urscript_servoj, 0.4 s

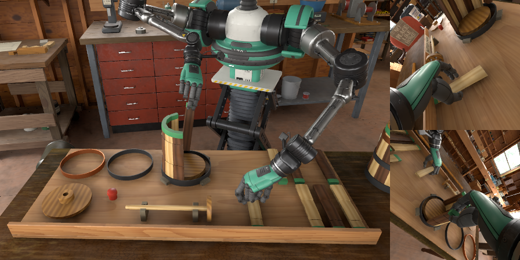R joints 123 47 -117 136 49 -59 68, 429 -58 986, 22 -11 -97, 82 55 13, 10, tips 15 36 125, 21 61 128, 4 60 127, -10 40 66, -21 39 60. L joints 86 45 -105 64 130 -45 -67, 588 231 799, 0 0 -100, -42 91 0, 41, tips 15 -19 124, 24 -74 125, 7 -75 125, -10 -40 66, -21 -39 60. Torso joints 256. Base. Camera 1251 368 1440, -76 -39 -52, -45 90 -1
servoj([2.1460, 0.8166, -2.0475, 2.3761, 0.8515, -1.0303, 1.1852]) # right
rq_move(229) # right
set_thumb([0.015, 0.036, 0.125]) # right
set_index([0.021, 0.061, 0.128]) # right
set_middle([0.004, 0.060, 0.127]) # right
set_ring([-0.010, 0.040, 0.066]) # right
set_little([-0.021, 0.039, 0.060]) # right
servoj([1.4955, 0.7804, -1.8341, 1.1213, 2.2697, -0.7837, -1.1671]) # left
rq_move(147) # left
set_thumb([0.015, -0.019, 0.124]) # left
set_index([0.024, -0.074, 0.125]) # left
set_middle([0.007, -0.075, 0.125]) # left
set_ring([-0.010, -0.040, 0.066]) # left
set_little([-0.021, -0.039, 0.060]) # left
set_torso([0.256])
set_base([0.000, 0.000, 0.0000])

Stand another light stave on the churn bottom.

servoj([2.1326, 0.8334, -2.0661, 2.3745, 0.8103, -0.9940, 1.1492]) # right
rq_move(255) # right
set_thumb([0.016, 0.050, 0.121]) # right
set_index([0.021, 0.056, 0.126]) # right
set_middle([0.004, 0.053, 0.124]) # right
set_ring([-0.010, 0.041, 0.066]) # right
servoj([1.4638, 0.7670, -1.8197, 1.0933, 2.2743, -0.7768, -1.1919]) # left
set_middle([0.007, -0.074, 0.125]) # left
set_base([0.000, 0.000, -0.0002])
